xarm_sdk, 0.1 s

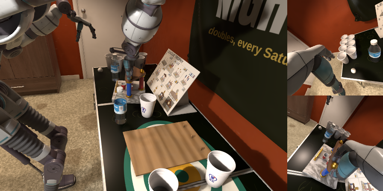R 539 95 179, 1 2 -100, 26 96 2, 33, tips 21 31 154, 34 84 155, 9 85 155. L 314 581 284, 2 2 -100, -87 -50 -3, 119, tips 21 14 152, 30 -130 154, 6 -130 154. Base. Camera 333 -846 624, 26 81 -52, 96 -28 5
right.set_servo_cartesian([539.0, 95.0, 179.4, 179.1, 0.1, 164.8])
right.set_gripper_position(239)
right.move_thumb(21.0, 30.9, 153.5)
right.move_index(33.8, 84.4, 154.8)
right.move_middle(9.1, 85.1, 154.8)
left.set_servo_cartesian([314.2, 580.9, 284.3, -178.5, 0.5, -60.0])
left.set_gripper_position(850)
left.move_thumb(21.4, 13.5, 151.9)
left.move_index(29.9, -129.6, 153.6)
left.move_middle(5.8, -130.1, 154.5)
base.move(0.0, 0.0, 0.0)

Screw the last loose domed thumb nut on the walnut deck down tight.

right.set_servo_cartesian([539.2, 94.6, 179.5, 179.2, -0.1, 164.9])
right.set_gripper_position(238)
right.move_thumb(21.0, 30.7, 153.6)
right.move_index(33.8, 84.3, 154.8)
right.move_middle(9.1, 85.0, 154.8)
left.set_servo_cartesian([314.2, 580.9, 284.0, -178.5, 0.5, -60.0])
base.move(0.1, -0.1, 0.0)
